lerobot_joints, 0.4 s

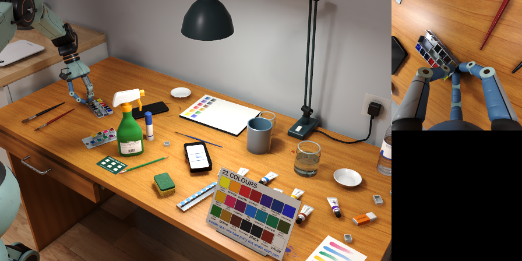R joints -24 64 59 -25 66 -41, 548 170 774, -8 -41 -91, 17 90 -41, 12, tips 0 -13 145, 13 6 146, -13 6 146. Torso joints 271. Base. Camera -443 -1009 1615, 68 47 -56, 56 -83 -1
{"j1.pos": -24.2, "j2.pos": 64.0, "j3.pos": 59.3, "j4.pos": -25.3, "j5.pos": 66.3, "j6.pos": -41.2, "grip.pos": 8, "thumb_x.pos": 0.0, "thumb_y.pos": -13.1, "thumb_z.pos": 145.0, "index_x.pos": 13.4, "index_y.pos": 6.2, "index_z.pos": 145.7, "middle_x.pos": -12.6, "middle_y.pos": 5.7, "middle_z.pos": 146.1, "t1.pos": 271.2, "forward.pos": 0.0, "left.pos": 0.0, "turn_left.pos": 0.0}

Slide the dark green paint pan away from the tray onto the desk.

{"j1.pos": -24.5, "j2.pos": 64.1, "j3.pos": 58.7, "j4.pos": -25.2, "j5.pos": 67.0, "j6.pos": -41.2, "grip.pos": 0, "thumb_x.pos": 0.0, "thumb_y.pos": -11.3, "thumb_z.pos": 144.3, "index_x.pos": 6.6, "index_y.pos": 3.7, "index_z.pos": 143.1, "middle_x.pos": -5.5, "middle_y.pos": 3.1, "middle_z.pos": 143.0, "t1.pos": 271.2, "forward.pos": 0.1, "left.pos": 0.0, "turn_left.pos": 0.0}
